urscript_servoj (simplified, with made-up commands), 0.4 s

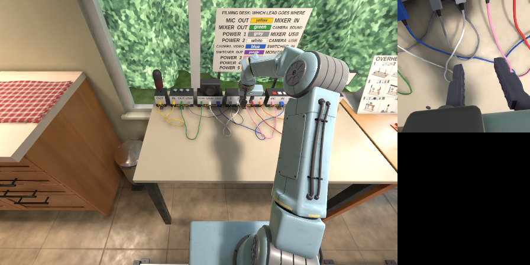R joints 16 46 24 79 -38 59 -2, 694 -24 934, 17 0 -99, -1 -100 0, 38. Torso joints 484. Base. Head 0 49. Camera 18 185 1469, 66 0 -75, 0 -100 0
servoj([0.2789, 0.7958, 0.4213, 1.3718, -0.6656, 1.0275, -0.0331])
rq_move(120)
set_torso([0.484])
set_base([0.000, 0.000, 0.0000])
set_head([0.0014, 0.8516])

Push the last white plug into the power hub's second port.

servoj([0.2847, 0.7330, 0.4247, 1.3590, -0.6741, 1.3125, -0.1818])
set_head([-0.0006, 0.8513])
